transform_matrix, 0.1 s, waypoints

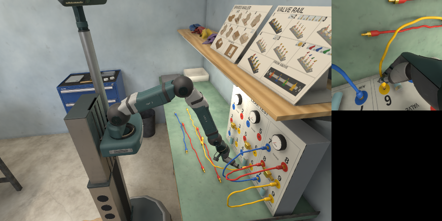R 684 -87 79, 73 -53 -43, -2 62 -79, 0, tips 17 36 127, 16 52 126, 6 46 63. Base. Camera 264 -769 909, 3 86 -52, 100 -7 -6
matrix: -0.679 -0.016 0.734 0.684 -0.583 0.619 -0.526 -0.087 -0.446 -0.785 -0.430 0.079; gripper: 0.000; thumb: 0.017 0.036 0.127; index: 0.016 0.052 0.126; middle: 0.006 0.046 0.063
base: 0.000 0.000 0.000

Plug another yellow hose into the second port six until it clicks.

matrix: -0.679 -0.016 0.734 0.693 -0.583 0.619 -0.526 -0.085 -0.446 -0.785 -0.430 0.081; thumb: 0.017 0.064 0.117; index: 0.021 0.031 0.117; middle: 0.006 0.045 0.062
base: 0.000 0.000 0.001
